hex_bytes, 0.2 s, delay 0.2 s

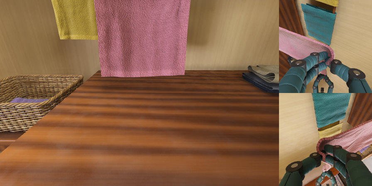R 98 -280 379, -62 38 69, 2 88 -47, 0, tips 0 -6 145, 12 5 147, -12 5 147. L -98 -283 371, 61 36 70, -1 -88 47, 0, tips 0 7 145, 12 -3 148, -12 -3 147. Base. Head 0 24. Camera 955, 0 41 91, 100 0 0

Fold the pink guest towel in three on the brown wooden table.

800800800800800800FFF800800800800800800800800800800800800800800800FFF800800800800800800800800800800800800800800
